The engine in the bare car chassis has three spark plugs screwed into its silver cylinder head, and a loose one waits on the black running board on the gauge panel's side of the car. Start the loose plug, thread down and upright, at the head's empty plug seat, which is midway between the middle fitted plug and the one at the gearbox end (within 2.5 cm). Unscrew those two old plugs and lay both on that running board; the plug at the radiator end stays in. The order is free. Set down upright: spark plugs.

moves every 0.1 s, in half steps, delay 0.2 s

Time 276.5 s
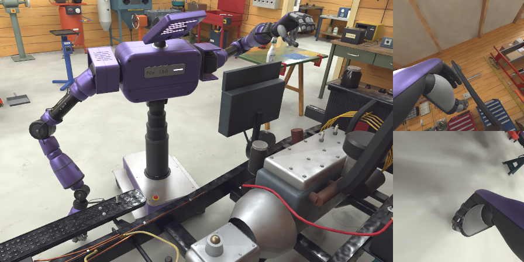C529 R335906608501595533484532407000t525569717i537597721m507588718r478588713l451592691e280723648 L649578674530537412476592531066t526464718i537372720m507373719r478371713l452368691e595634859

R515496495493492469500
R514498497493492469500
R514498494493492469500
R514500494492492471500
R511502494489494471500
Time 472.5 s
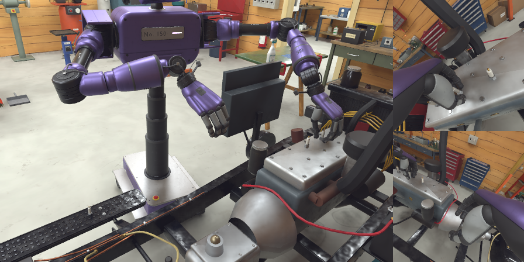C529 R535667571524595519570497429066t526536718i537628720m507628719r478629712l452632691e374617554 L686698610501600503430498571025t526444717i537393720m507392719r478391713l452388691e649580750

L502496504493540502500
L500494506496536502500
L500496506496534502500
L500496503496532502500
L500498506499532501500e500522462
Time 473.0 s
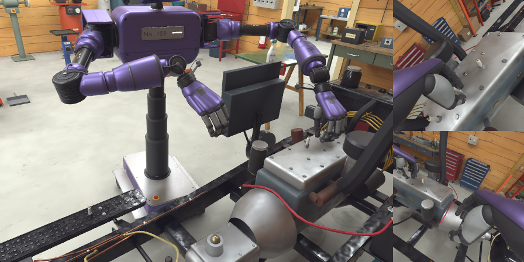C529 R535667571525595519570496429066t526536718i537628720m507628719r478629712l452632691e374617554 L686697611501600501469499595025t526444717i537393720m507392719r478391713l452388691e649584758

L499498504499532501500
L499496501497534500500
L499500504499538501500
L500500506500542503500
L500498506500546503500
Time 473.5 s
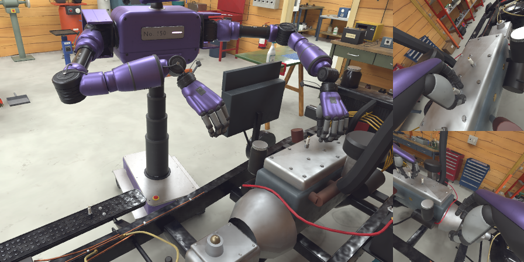C529 R535667571524595519570496428066t526536718i537628720m507628719r478629712l452632691e374617554 L686697611501600501499499600025t526444717i537393720m507392719r478391713l452388691e650588757

L497498503499550501500
L496498502501552501500e485534390
L497500503501542501500
L499498501501528501500
L497498503503512500500
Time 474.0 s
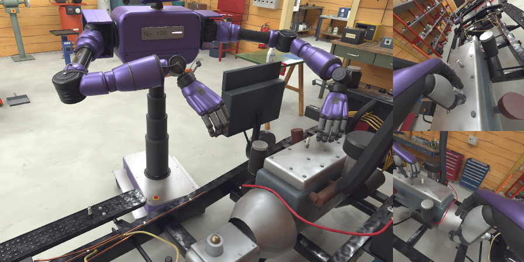C529 R535668571525595519570496428066t526536718i537628720m507628719r478629712l452632691e374617554 L686697612500600499548501588025t526444717i537393720m507392719r478391713l452388691e648597743

hold
L497498503503498500500
hold
hold
L499498504500494500500t500496500i500506500m500505500r500505500l500504500
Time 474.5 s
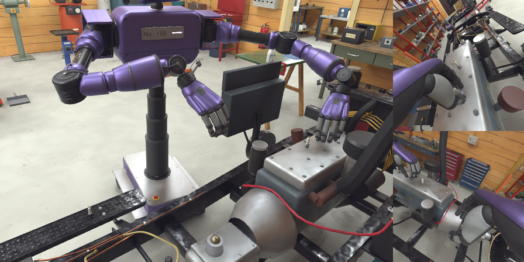C529 R535667571524595519570497429066t526536718i537628720m507628719r478629712l452632691e374617554 L686697612500600500553500585025t526444717i537393720m507392719r478391713l452388691e648598739

L499498501500490500500
L499498501500486500500t500496500i500506500m500505500r500505500l500504500
L499496501500480500500t500496500i500506500m500506500r500505500l500504500
L497496503499470499500t500496500i500506500r500505500l500504500
L496494502499460499500t500501500i500502499m500501499r500505500l500505500e502486515
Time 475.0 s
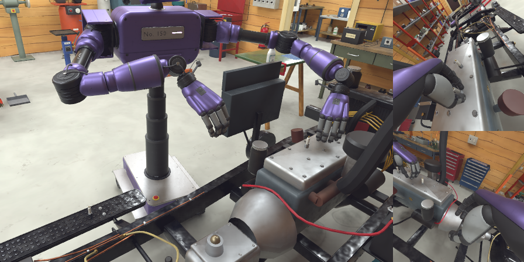C529 R535667571524595519570497429066t526536718i537628720m507628719r478629712l452632691e374617554 L686698612500600501545499589016t526440718i537399720m507397720r478396713l452392691e648597742

L497496503499454499500t501492497i499504498m500501498r500506500l500507500
L497496503497454500500t502484495i499508497m500504498
L499494501496456499500t503478493i499512496m500506498
L499494501496458499500
L499494501499462499500t501480494i499512496m501507498r500501500l500501500e499474480
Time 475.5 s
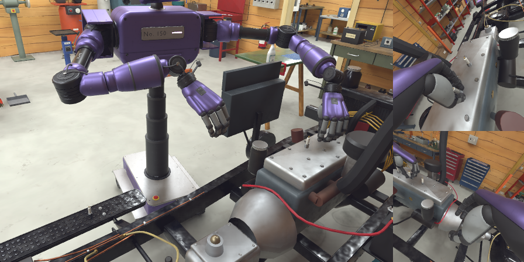C529 R535668571524595519570497429066t526536718i537628720m507628719r478629712l452632691e374617554 L686698611500600501502499600010t527437717i537402720m507399719r478405713l452401691e650590755

L497494500499466499500i499512496m501507497
L497494500501468499500
L499494501501468499500
L497494500500468500500
L497494500500466500500
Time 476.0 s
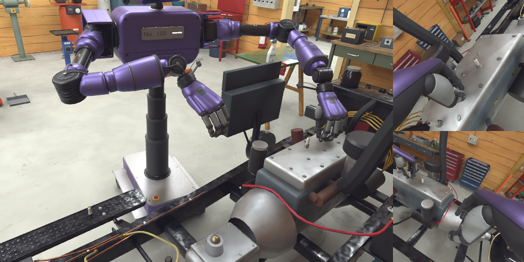C529 R535667571524595519570497429066t526536718i537628720m507628719r478629712l452632691e374617554 L686698611500600500468500595009t527436717i537402720m507399719r478406713l452402691e649582758

L497496500501462499500e500510456
L497496500501458499500
L499496499501454499500
L500496500503450500500
L500494500503440500500e493496411
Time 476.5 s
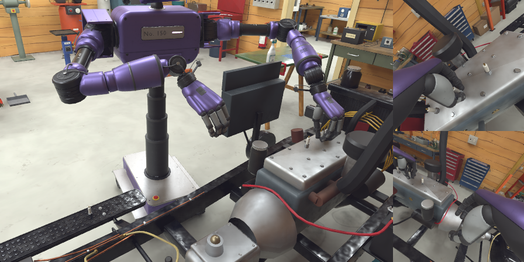C529 R535667571524595519570497429066t526536718i537628720m507628719r478629712l452632691e374617554 L686698611500600499434501575009t527436717i537402719m507399719r478406713l452402691e649582756

L501494499503432500500
L501496499504422498500
L501496499506414500500e473504344
L503496500507406501500
L503496500507402501500e451520323
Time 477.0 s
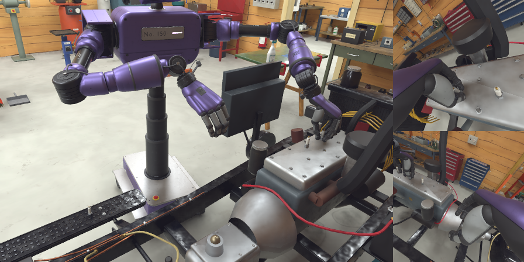C529 R535667571524595519570497428066t526536718i537628720m507628719r478629712l452632691e374618554 L687698610499600497403500523009t527436717i537403719m507399719r478406713l452402691e648582743

L503496500508404500500
L501496501508410500500
L500496503507418498500e428544346
L499496504506428500500e424538358
L499494504504438498500
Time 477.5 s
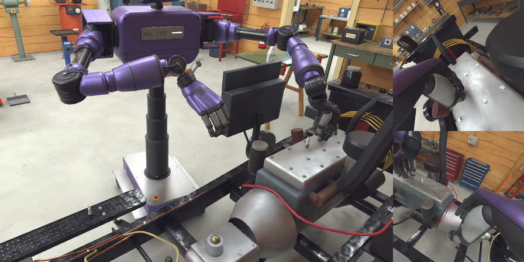C529 R535667571524595519570496428066t526536718i537628720m507628719r478629712l452632691e374617554 L688698610499600498421498438009t526437717i537403719m507399719r478406713l452402691e639585710

L497494506504444498500
L496492507503454500500
L495488509501464499500
L493486510501478499500
hold
